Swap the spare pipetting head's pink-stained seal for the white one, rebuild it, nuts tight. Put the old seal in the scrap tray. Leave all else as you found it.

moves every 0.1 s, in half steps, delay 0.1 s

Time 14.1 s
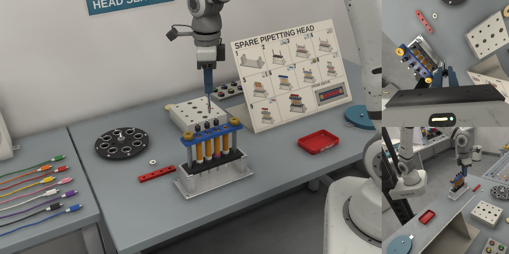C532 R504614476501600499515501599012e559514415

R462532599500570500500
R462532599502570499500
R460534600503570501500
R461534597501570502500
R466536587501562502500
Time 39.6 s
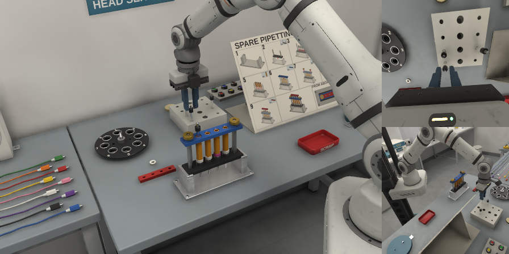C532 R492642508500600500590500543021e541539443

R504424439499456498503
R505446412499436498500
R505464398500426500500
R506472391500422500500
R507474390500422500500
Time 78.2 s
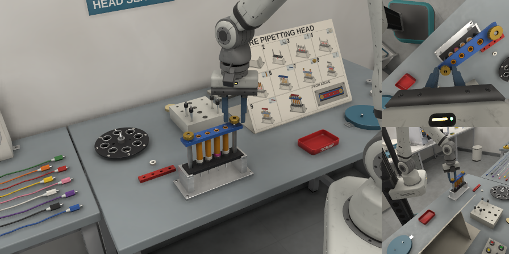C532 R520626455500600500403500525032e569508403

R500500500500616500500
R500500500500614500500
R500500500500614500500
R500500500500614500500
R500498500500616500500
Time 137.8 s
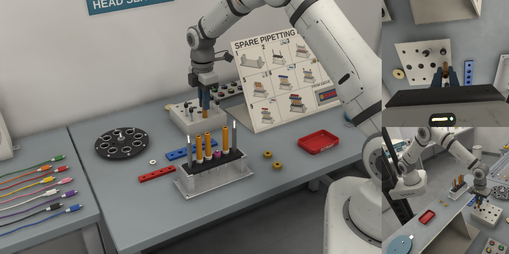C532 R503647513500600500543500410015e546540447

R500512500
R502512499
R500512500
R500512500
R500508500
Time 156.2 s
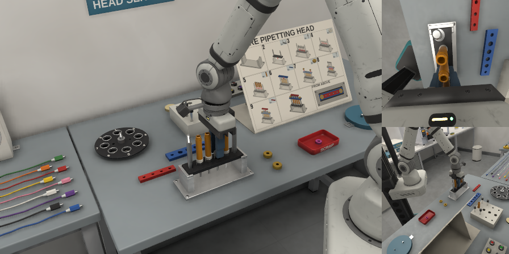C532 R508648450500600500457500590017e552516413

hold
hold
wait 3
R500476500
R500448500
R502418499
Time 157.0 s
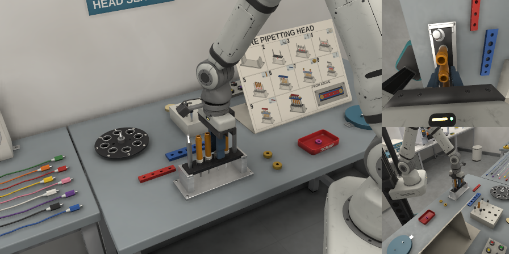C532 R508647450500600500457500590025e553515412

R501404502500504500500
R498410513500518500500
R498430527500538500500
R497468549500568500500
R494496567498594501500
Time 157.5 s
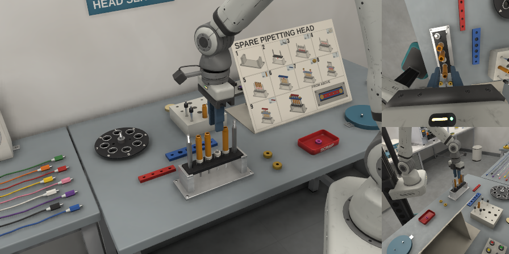C532 R508626452500600500468500595025e563509404

R494514579498610501500
R495516580500614500503
R495516580500614500500
R494516579500614500500
R494518581500614500500
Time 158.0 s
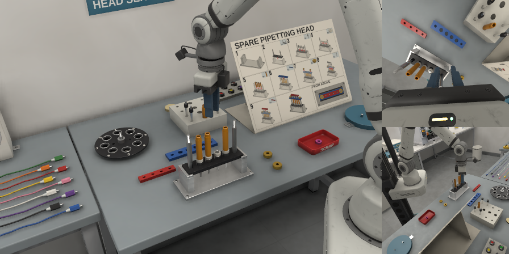C532 R507628470500600500554500584028e558514415

R494516579500614500500
R494516579500614500500
R494516579500614500500
R495516580500614500500
R495516580500614500500
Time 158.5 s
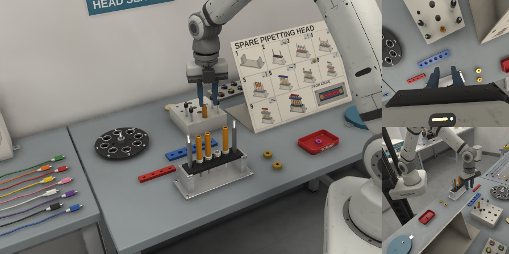C532 R505632490500600500600500501028e552523429

R494514579500612500500
R494516574500606500500
R495518560503594501500
R498520543503576501500
R498528527501546502500
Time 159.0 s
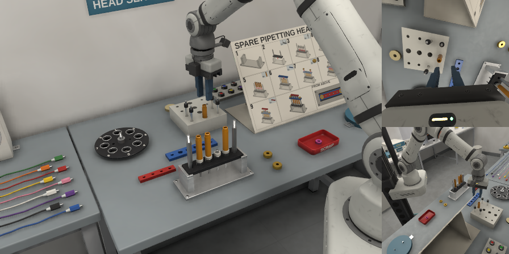C532 R503636509500600499560499420028e548533441

R499534517
R498526508500502500500
hold
hold
R502500499
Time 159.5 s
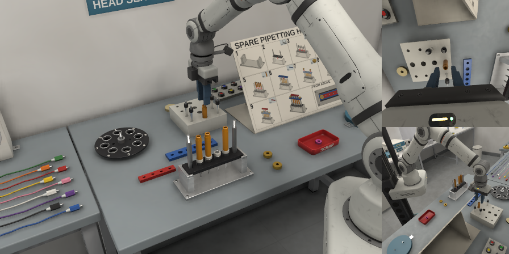C532 R502642513500600500543499410028e547538445

hold
R500510500
R500526500
R500542500
R502546499
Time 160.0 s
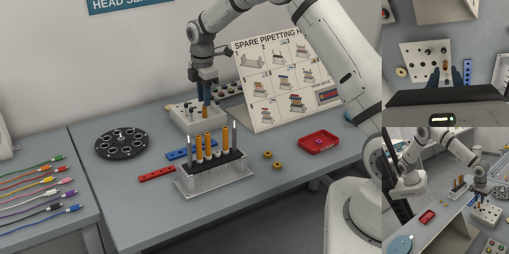C532 R503644513500600500543500410028e546539446

R502538499
R500522500
R500510500
hold
hold
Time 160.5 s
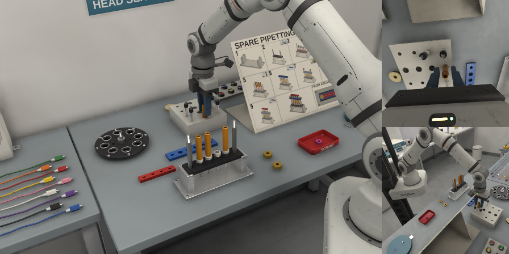C532 R503652513500600500543500410028e545542448

R500500500500500500482
hold
hold
hold
hold
hold
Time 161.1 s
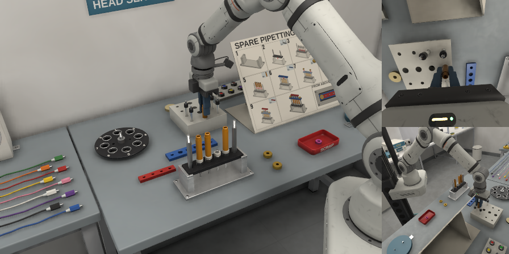C532 R503652513500600500543500410015e545542448

hold
R500500500500500500494
R500500500500500500504
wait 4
R500478500
R501456497
R500438493500498500500
R502440485500490500500
R502450473500464500500
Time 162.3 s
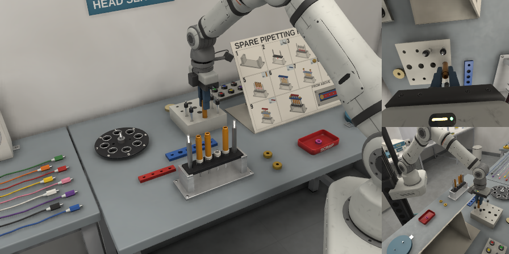C532 R503645513500600500544500410015e546539446

R504462460500436500500
R503468444500412500500
R505468429499398498500
R506466421499388498500
R506466419500386500500
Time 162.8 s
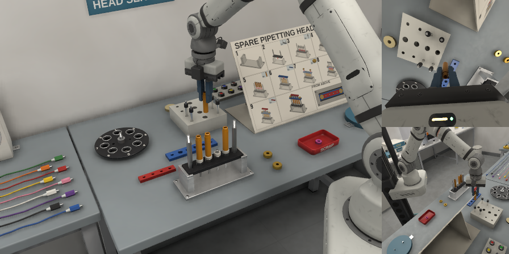C532 R504635501500600500585500448015e550529436

R506466421500386500500
R506466419500386500500
R505466420499384498500
R506468419499384498500
R506466419499384498500
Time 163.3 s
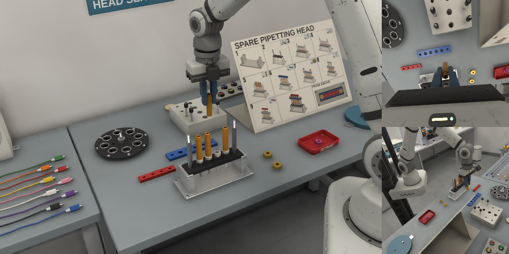C532 R505627481500600500590500543015e556517421

R506466419500386500500
R505466420500386500500
R506468421499386498500
R504470427499392498500
R505478436497402499500
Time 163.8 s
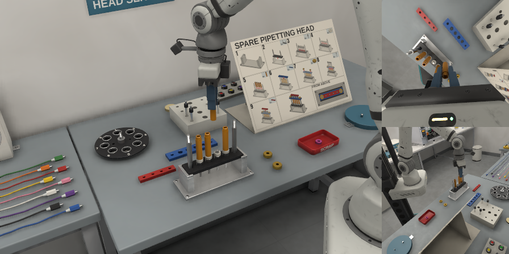C532 R507618461500600500513500599015e564510406

R505498450498426501500
R502522466500452500500
R501546483500478500500
R499560494
R500562500
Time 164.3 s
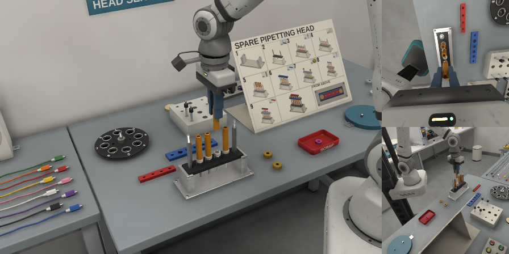C532 R508620449500600500457500590015e566508401

R500552500500500500500
R500534500
R500518500
R500508500
hold
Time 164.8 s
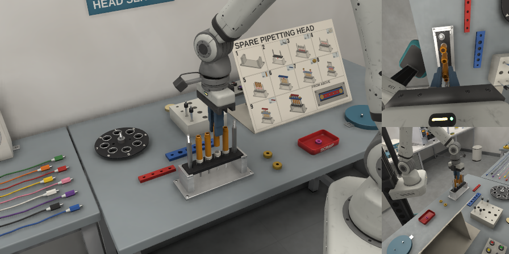C532 R508631449500600500457500590015e561510405

hold
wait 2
R501504502
R501508502
R502510499
R502510499
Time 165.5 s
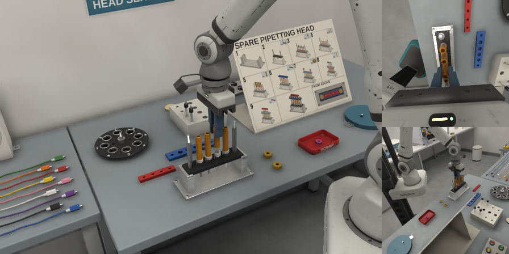C532 R508633450500600500457500590015e560511406

R502508499
R500508500
R500506500
R500506500
R500508500
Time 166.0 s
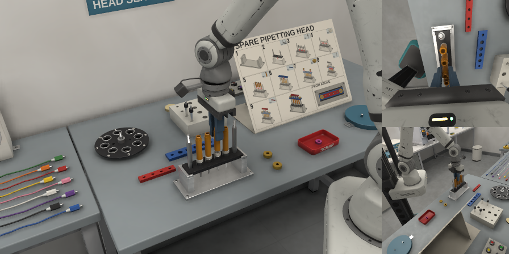C532 R509635449500600500457500590015e559511407

R500508500
R500506500
R500504500
hold
hold
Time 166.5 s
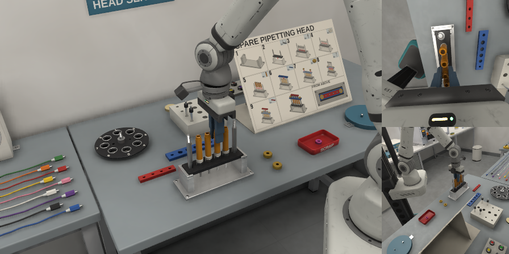C532 R509636449500600500457500590015e558512407

hold
R500500500500500500510
R500500500500500500508
hold
hold
hold
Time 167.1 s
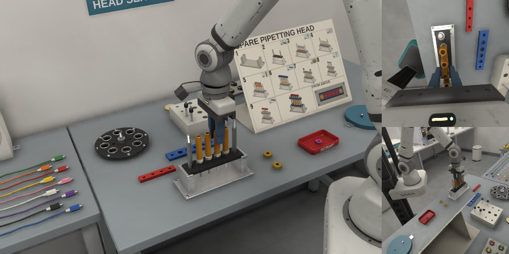C532 R509637449500600500457500590023e558512407

hold
R500478500
R500454500
R499438506
R493440516500500500507
R478460544
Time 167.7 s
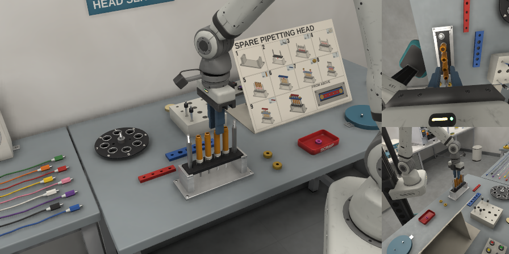C532 R508628450500600500457500590023e562510404

R464486571500500500513
R456520588
R455544591500500500504
R460566581
R466584570502500499504
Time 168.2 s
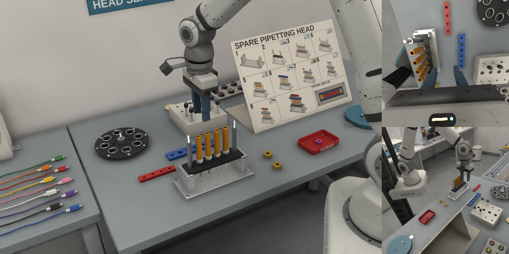C532 R499629468500600499457501590040e554515414

R470594561
R471594556
R480588543
R486578527
R494564513
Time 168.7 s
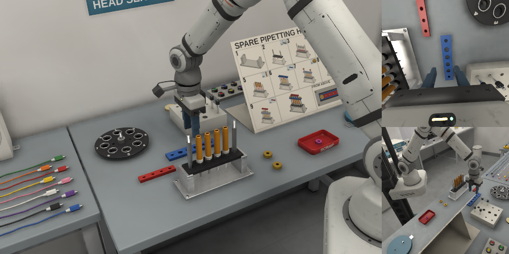C532 R492652482501600500457501590044e540530431

R497550507
R499530503
hold
hold
hold
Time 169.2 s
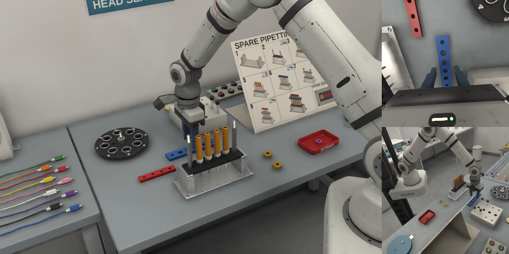C532 R491661483501600500457500590044e536537436

hold
R501512497
R501526497
R501534497
R500528500
R500518500
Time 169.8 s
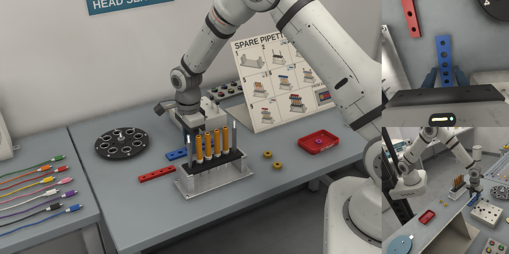C532 R491665483501600500457500590044e535539437

R500510500
hold
hold
R500500500500500500481
hold
hold
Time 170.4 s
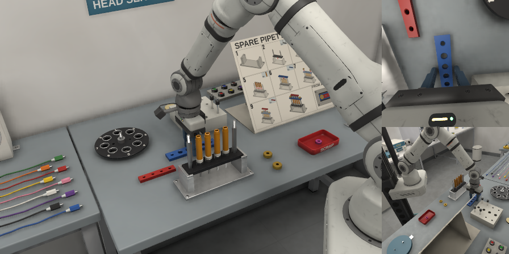C532 R491667483501600500457500590044e534540438

hold
hold
hold
hold
R502498499500500500490
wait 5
R500478500
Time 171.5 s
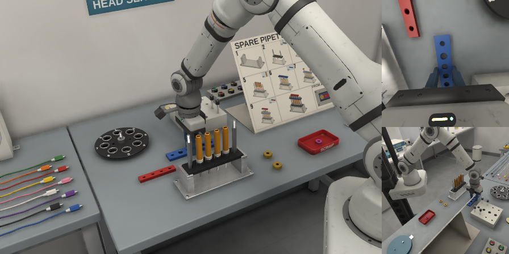C532 R491667483501600500457500590032e534540438

R500452500
R500422500
R501404497
R504396488
R510396475
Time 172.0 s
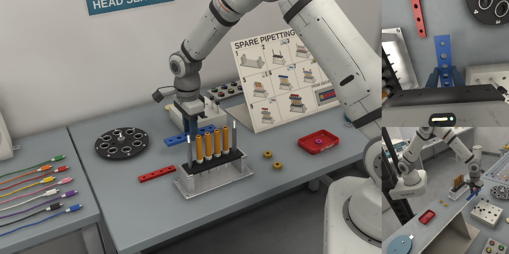C532 R491652483501600500457500590032e539533433

R520408452
R527420434
R532432419
R535438415
R534442413
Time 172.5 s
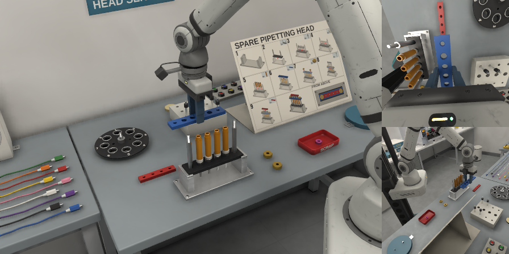C532 R497631468500600500457500590032e550518418

R535442415
R532452419
R528468431
R516498457
R507522484
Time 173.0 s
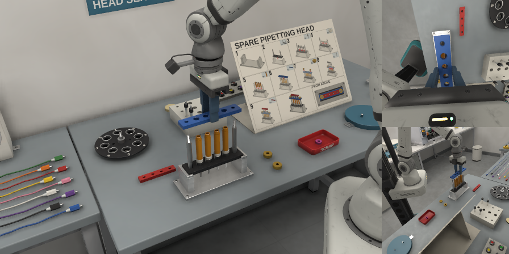C532 R505620449501600501457500590032e564509402

R500528500
R498518501
hold
hold
R500500500
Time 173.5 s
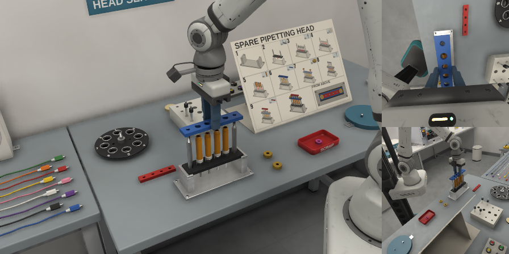C532 R505624448501600500457500590032e563509402

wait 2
R500500500
R500502500
R500506500
R500506500
R500506500
R500506500
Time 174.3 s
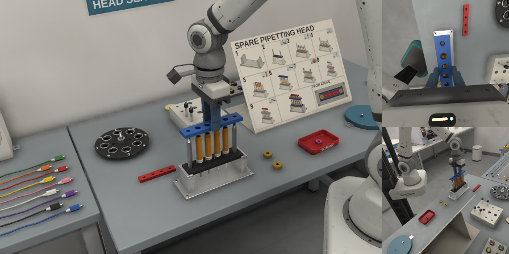C532 R505625448501600500457500590032e562509403

R500508500
R500508500
R500510500
R500510500
R500512500
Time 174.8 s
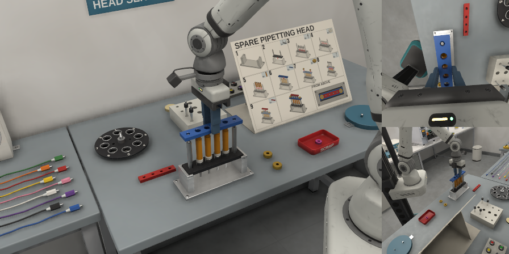C532 R505627448501600500457500590032e561510403

R502510499
R502510499
R500508500
hold
R500502500
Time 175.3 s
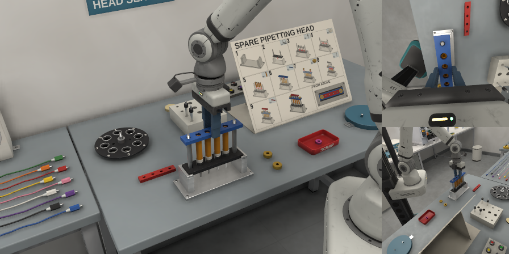C532 R505630448501600500457500590032e560510405

R502502499500500500510
R502502499500500500507
hold
hold
hold
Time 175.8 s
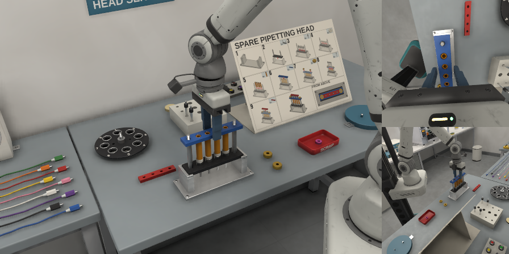C532 R505631448501600500457500590041e560511405

hold
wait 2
R501478502
R505456504500498500500
R525446513500488500500
R546452521500478500500
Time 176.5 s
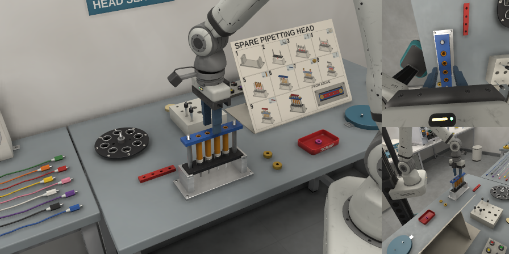C532 R506625448501600500456500590039e562510403

R565464533500468500500
R575476538500464500500
R581492540500460500500
R581506540500460500500
R582528541500460500500
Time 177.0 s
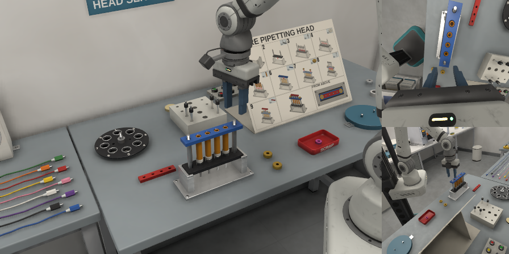C532 R523619457500600500432500573039e572507400

R583548543500460500500
R579568541500460500500
R571580536502462499500
R555590527502470499500
R539596521502482499500
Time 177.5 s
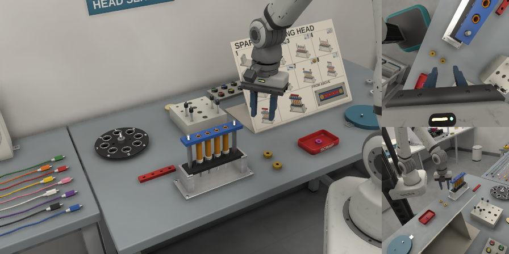C532 R542634467499600499412500547039e573508409

R523600511502492499500
R513598506
R504584502
R500562500500500500500
R500532500
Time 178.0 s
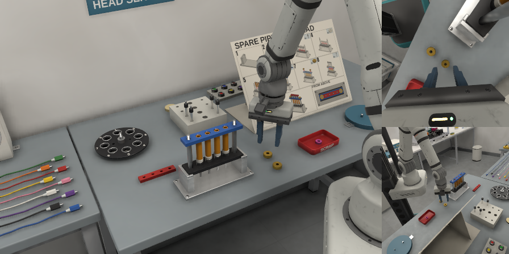C532 R546657470500600500409500542039e567517427

R500512500
R500500500
hold
hold
hold
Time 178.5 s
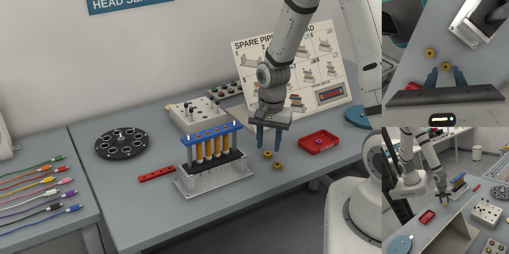C532 R546660469500600500409500542039e565519430

R500514500
R500528500
R500534500
R500528500
R500518500
R500512500
